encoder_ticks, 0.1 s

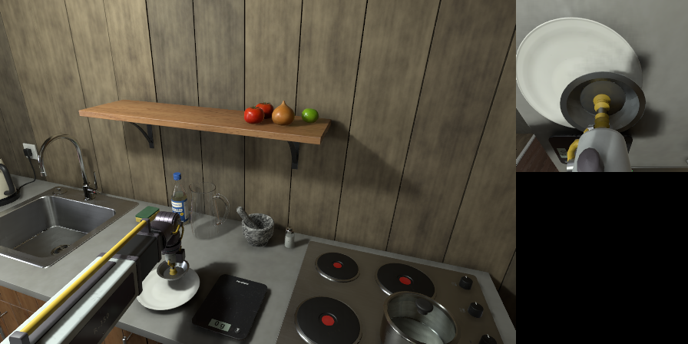R joints -55 84 100 11 0 -84 86, 384 484 36, 0 0 -100, 52 86 0, 0. Torso joints 704. Camera 265 -372 761, 41 82 -40, 90 -44 2
1417,3007,100,11,2046,1090,3032,0,704

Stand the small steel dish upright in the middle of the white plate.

1418,2999,100,12,2046,1097,3032,0,704
